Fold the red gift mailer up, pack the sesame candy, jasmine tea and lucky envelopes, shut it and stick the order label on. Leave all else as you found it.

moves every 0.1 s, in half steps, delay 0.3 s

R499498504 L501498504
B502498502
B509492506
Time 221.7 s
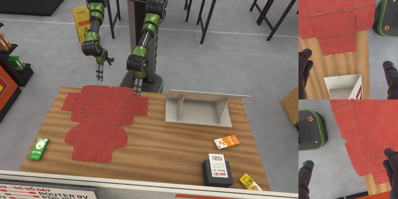C554 R435700451500600500470500405126t500425646i512574647m488574647e429616516 L494700423500600500530500595126t500575645i512426647m488426647e513614484

R499498502 B518483511
B527474516
B535467521
L490500499 B542461526
B546457529
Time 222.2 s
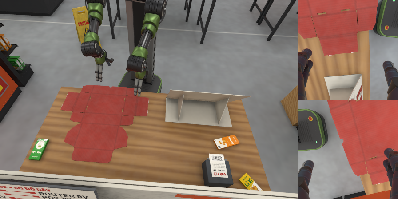C554 R433699447499600500472500404126t500425646i512574647m488574647e425616513 L493700421500600500528500596126t500575645i512426647m488426647e511613482

B549454531
B550454531
B549455531
B546458529
B542461526
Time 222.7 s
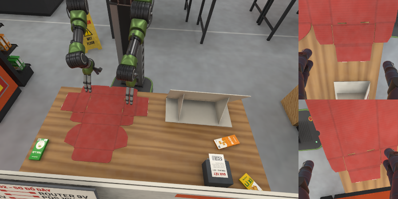C554 R417700423500600500483500401126t500425646i512574647m488574647e403616487 L480700403500600500517500598126t500575645i512426647m488426647e491614466

B536467522
B528473518
B519481512
B510490506
hold
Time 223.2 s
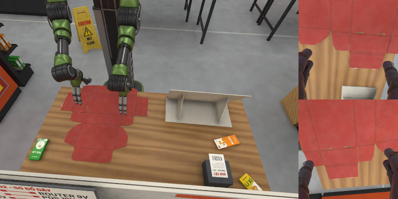C554 R408700404500600500491500400126t500425646i512574647m488574647e390616469 L472701390500600501509499600126t500575645i512426647m488426647e479614455

hold
hold
hold
L496498499
hold
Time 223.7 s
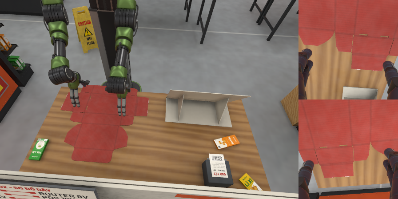C554 R407699401500600500493500400126t500425646i512574647m488574647e386617464 L471700388500600500507500600126t500575645i512426647m488426647e476614451

hold
hold
hold
hold
hold
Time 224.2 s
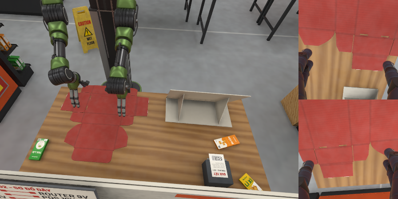C554 R407700400500600500493500400126t500425646i512574647m488574647e386616463 L471700387500600501507499600126t500575645i512426647m488426647e476614451

hold
hold
L499498504
R499506504e500504494 L499506504e500502494
R499520504e500518494 L500520506e500516494
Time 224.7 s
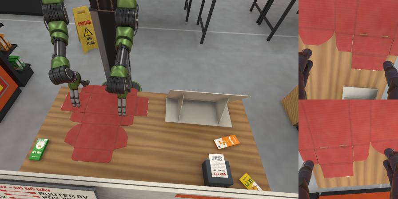C554 R407700401500600500493500400126t500425646i512574647m488574647e386616463 L471700387500600500507500600126t500575645i512426647m488426647e476614451

R501540504e501532492 L501538504e499532491
R499556504e501540490 L499554504e500538487
R499564502e502542486 L499562502e499538485
R499564502e502544488 L499564502e499540485
R499560504e501548490 L499560504e499544489
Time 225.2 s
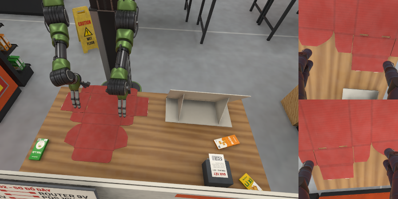C554 R407705401500600500493500400126t500425646i512574647m488574647e386621463 L471706388500600500507500600126t500575645i512426647m488426647e476618451

R499554504e500552494 L499554504e500548494
R499554504e500552494 L499554504e500550494
R499554504e500552494 L499554504e500552494
R499556504e500552494 L501554504e500552494
R499554504e500552494 L499554504e500550494
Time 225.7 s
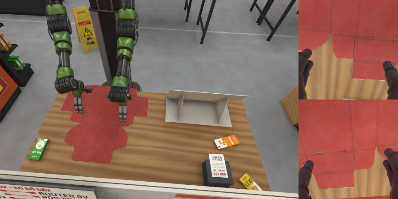C554 R407718401500600500493500400126t500425646i512574647m488574647e386631462 L471718387500600500507500600126t500575645i512426647m488426647e476629450

R499550504e499552496 L501548504e499552497
R499538504e499554502 L499538504e499556502
hold
hold
hold
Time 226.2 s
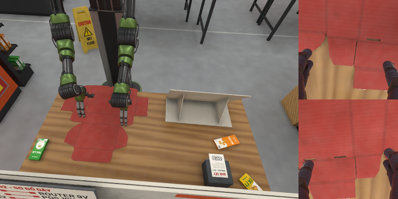C554 R407728401500600500493500400126t500425646i512574647m488574647e386641462 L471728387500600500507500600126t500575645i512426647m488426647e476638450

hold
hold
R497502503500502500500t500501500i500499500m500499500 L501500504500498500500t500499500i500501500m500501500
R489516513496510499500t500509500i500491500m500491500 L508514513496490501500t500491500i500509500m500509500
R483528526494520498500t500512500i500488500m500488500 L514528521491480501500t500488500i500512500m500512500
R483530534495532494500t500511499i500489499m500489499 L515528526492468506500t500489500i500511500m500511500
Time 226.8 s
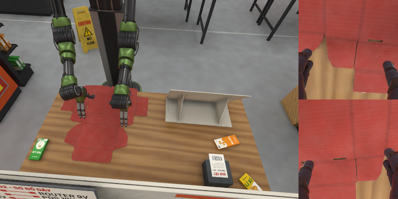C554 R407729401500600500493500400126t500425646i512574647m488574647e386646463 L471730387500600500507500600126t500575645i512426647m488426647e476643451

R487522536498540493500t500510499i500490499m500490499 L511518525496460507500t500489500i500511500m500511500
R487512536501546490500t500511500i500489500m500489500 L508508519499454510500t500489500i500511500m500511500
R486504538505548491500t500512500i500488500m500488500 L507504519499452510500t500489500i500511500m500511500
R483498541507548490500t500512500i500488500m500488500 L505502518499452510500t500489500i500511500m500511500
R479494546507548490500t500512500i500488500m500488500 L505502523499452508500t500489500i500511500m500511500
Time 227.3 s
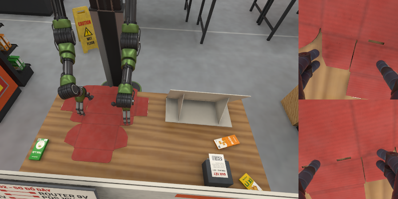C554 R405734405502600498475499403099t500441645i512557646m488557646e381653472 L473734391498600497490503599099t500559646i512442647m488442647e479650458

R477492552508548488500t500512500i500488500m500488500 L506500527499452508500t500489500i500511500m500511500
R476490555508548488500t500512500i500488500m500488500 L510500535499452508500t500489500i500511500m500511500
R477488558508548488500t500512500i500488500m500488500 L511498543499452508500t500489500i500512500m500512500
R479490560508546488500t500503500i500498500m500498500 L513498550500450506500i500507500m500507500
R481492561508546488500t500511498i500491499m500491499 L515496559502450507500t500493498i500506499m500506499
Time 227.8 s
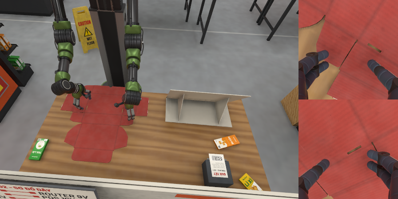C554 R401734414509600501445506417062t500460645i512539647m488539647e375661484 L474735394493600495457502590065t500542646i512459647m488459647e483656466

R483494560508548488500t500502500i500498500m500498500 L519494567504452508500t500497500i500503500m500503500
R486494558508548488500t500511497i500491498m500491498 L519494578505452510500t500493499i500505499m500505499
R488496557507548490500t500499501i500499501m500499501 L521494584507452511500t500484496i500512497m500512497
R489496553507548490500t500506499i500495499m500495499 L522494589509452511500t500497500i500503500m500503500
R490498551507548490500t500496502i500502501m500502501 L521492591511454512500t500504501i500498501m500498501
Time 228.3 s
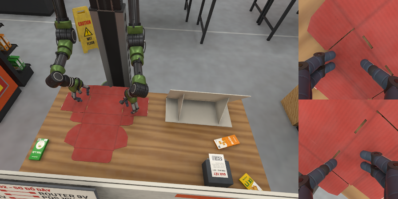C554 R397732425518598502422515439040t500471645i512529646m488529646e371668501 L477734405491599493430498571044t500531645i512470647m488470647e485664483

R489498549507548490500t500497501 L521492593513454512500t500508502
R485498548508548488500 L519492592513454512500
R482496549508548488500 L516488589512454514500
R478494550508548488500 L513484586512454514500
R474486557510546488500 L509480583510454514500
